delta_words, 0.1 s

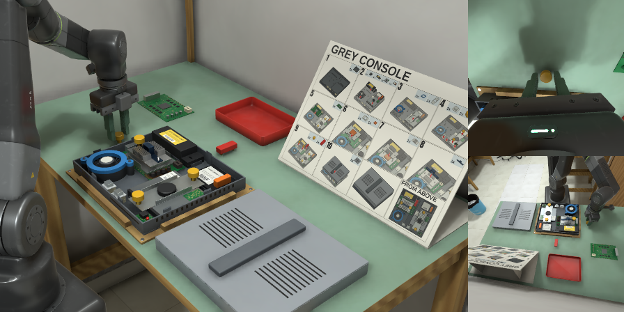R -286 713 1295, 0 100 0, 66 0 75, 32. Base. Camera 734, 0 52 86, 100 0 0

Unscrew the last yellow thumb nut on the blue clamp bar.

R up 26 B500500500
